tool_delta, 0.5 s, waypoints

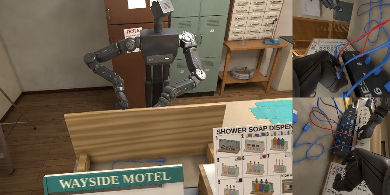R -203 841 1159, -40 70 -59, 84 1 -55, 16, tips 14 20 90, 14 60 92, 6 37 62, -8 34 55, -18 33 50. L 21 825 1009, -1 73 -68, 99 9 9, 0, tips 16 -30 89, 16 -47 90, 5 -37 56, -9 -35 49, -18 -34 45. Base. Camera 1019, -2 54 84, 100 4 0

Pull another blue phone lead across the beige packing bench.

R537505548471520455499t500500501m500500500l500500500 L520532446495500496510t498507501i499493501m500500505r500500505l500501503 B500500500
